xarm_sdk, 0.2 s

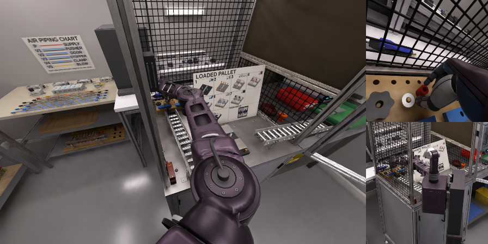R 530 -643 54, 15 -9 -98, 12 -99 11, 14, tips 13 20 104, 12 58 105, 6 36 62, -8 34 55, -18 33 50. Base. Head -60 43. Camera 92 -76 516, 36 -63 -68, -87 -50 0
arm.set_servo_cartesian([529.7, -642.7, 53.6, 173.7, -7.7, 7.8])
arm.set_gripper_position(152)
arm.move_thumb(12.6, 20.2, 104.5)
arm.move_index(12.3, 58.1, 105.4)
arm.move_middle(5.6, 36.3, 62.2)
arm.move_ring(-8.3, 33.7, 55.2)
arm.move_little(-17.7, 33.3, 49.6)
base.move(0.0, 0.0, 0.0)
head.move(-60.2, 43.0)

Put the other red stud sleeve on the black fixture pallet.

arm.set_servo_cartesian([529.6, -642.7, 53.7, 173.7, -7.7, 7.8])
arm.set_gripper_position(63)
arm.move_thumb(12.6, 26.0, 104.5)
arm.move_index(12.8, 52.3, 105.4)
arm.move_little(-17.5, 33.3, 49.7)
